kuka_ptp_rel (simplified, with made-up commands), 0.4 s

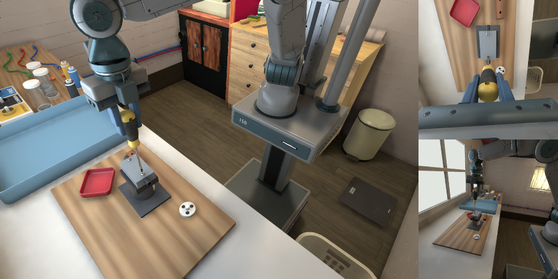R joints -20 34 -44 77 24 78 -112, 619 -69 298, 1 0 -100, -100 2 -1, 29. Torso joints 528. Camera 793 328 616, -54 -50 -67, -68 74 0

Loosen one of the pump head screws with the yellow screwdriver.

PTP_REL {A1 -4.48, A2 3.49, A3 -9.75, A4 -0.14, A5 6.74, A6 2.49, A7 43.34}
GRIP(19.9)
